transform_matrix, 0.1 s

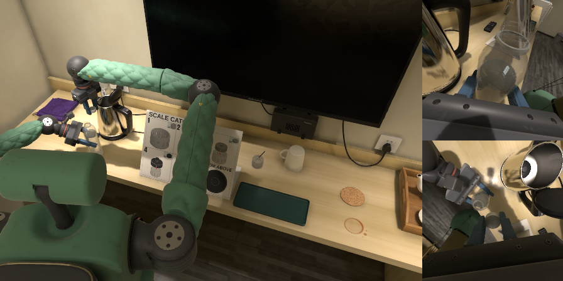R 743 174 263, 0 -1 -100, 85 -53 0, 29. L 723 192 100, 4 -88 -47, -100 -5 0, 54. Base. Camera -381 -350 1205, 71 1 -70, 2 -100 0
right matrix: 0.532 0.847 0.002 0.743 0.847 -0.532 -0.006 0.174 -0.004 0.005 -1.000 0.263; gripper: 0.029
left matrix: 0.021 -0.999 0.043 0.723 -0.467 -0.048 -0.883 0.192 0.884 -0.001 -0.468 0.100; gripper: 0.054
base: 0.000 0.000 0.000

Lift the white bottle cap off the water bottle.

right matrix: 0.597 0.802 0.000 0.773 0.802 -0.597 -0.006 0.134 -0.005 0.004 -1.000 0.283; gripper: 0.000
left matrix: 0.033 -0.990 0.136 0.737 -0.491 -0.134 -0.861 0.197 0.870 -0.038 -0.491 0.120; gripper: 0.049
